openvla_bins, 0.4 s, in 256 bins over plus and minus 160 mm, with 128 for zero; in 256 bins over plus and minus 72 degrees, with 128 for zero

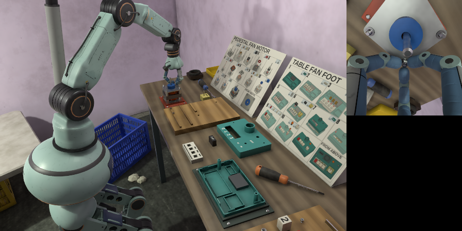R 14 -171 1392, 10 86 50, -54 -38 76, 11, tips 0 -13 133, 13 7 133, -11 6 133. Base. Camera 633, -9 -86 -50

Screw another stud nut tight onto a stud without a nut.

128 128 128 126 112 119 0 128 132 127 123 125 127 133 125 127 128 128 128
